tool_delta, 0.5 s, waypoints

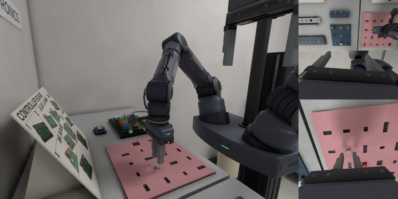R 31 303 481, 0 100 1, -44 -1 90, 28. L 198 -11 309, 0 100 0, -35 0 94, 110. Base. Camera 347, 0 21 98, 100 -1 0

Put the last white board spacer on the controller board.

R500501528501500500500 L500500500500500500500 B500500500
